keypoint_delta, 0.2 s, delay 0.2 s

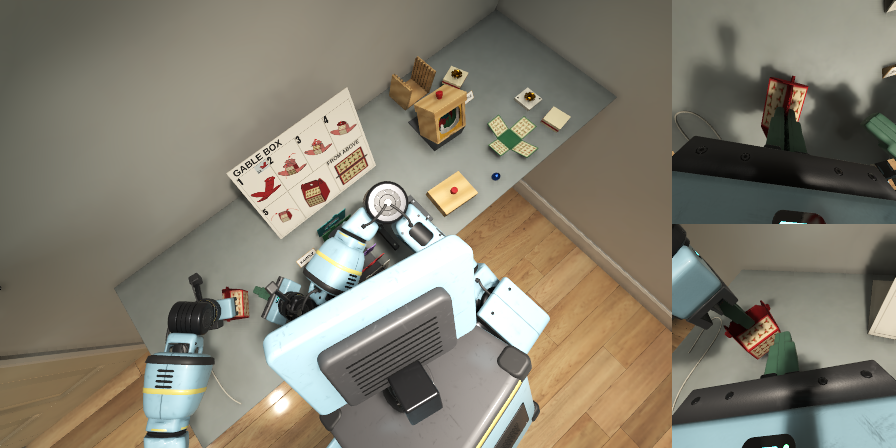R -264 869 77, -79 53 30, 37 2 93, 0. L -359 892 40, -3 99 17, 99 0 15, 3. Base. Camera 1807, -5 95 29, 100 6 0

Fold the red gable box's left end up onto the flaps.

R500500500 L487520469503500498512500505 B500500500
